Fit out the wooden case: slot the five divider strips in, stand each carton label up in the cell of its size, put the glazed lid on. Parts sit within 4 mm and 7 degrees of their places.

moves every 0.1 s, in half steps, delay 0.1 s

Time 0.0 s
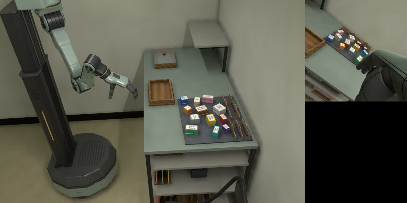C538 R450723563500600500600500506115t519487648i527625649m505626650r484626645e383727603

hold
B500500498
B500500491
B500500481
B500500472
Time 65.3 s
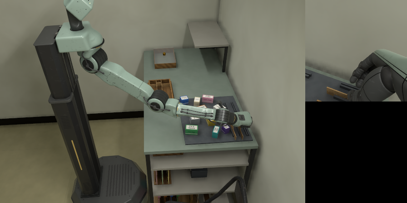C538 R617773552513587548598483504016t520539649i530574650m508574650r486548580e499724548

hold
hold
hold
hold
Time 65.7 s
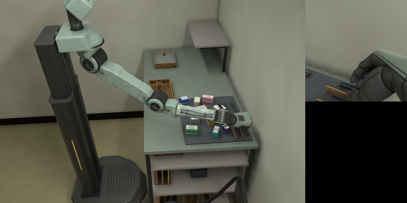C538 R616773552513587547598483504016t520539649i530574650m508574650r486548580e499724548

hold
R501500503
hold
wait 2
R501512498t500504500i501495500m500497500
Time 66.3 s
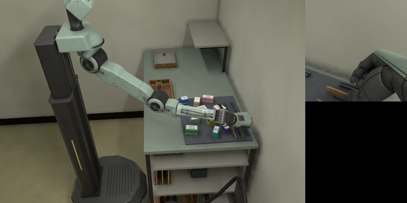C538 R617773553513587547598483504016t520539649i530574650m508574650r486548580e499724548

R501526498t500506500i501493500m500495500
R500530500i500493500m500495500
R500526500t500505500i500493499m500495500
R498516499t500505500i500494499m500495500
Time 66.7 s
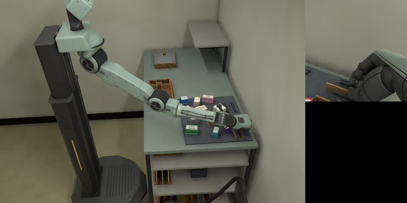C538 R617778552513587547598483504005t520544649i531567651m508569650r486548580e500722548

Rt500505500m500495500
Rt500503499i499498499m500499499
Rt500508497i498495498m499498498r500500498
Rt501514495i498492497m499495497r500500496
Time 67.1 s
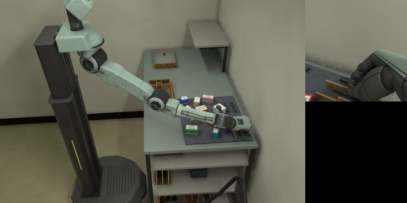C538 R617780552513587547598483504000t520546649i531565650m509565650r486548580e500722548

R500498500t501515494i498491497m499494497
R500484500t501515495r500500496
R502470501i498491497r500500497
R500476500t501515495r500500497
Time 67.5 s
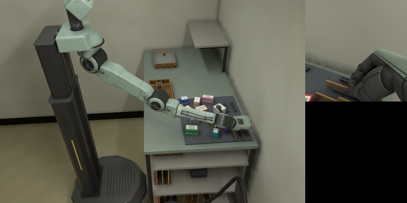C538 R617778552513587547598483504000t520547649i531564650m508564649r486548575e499723548

Rr500501497
R500500500
Rr500501497
hold
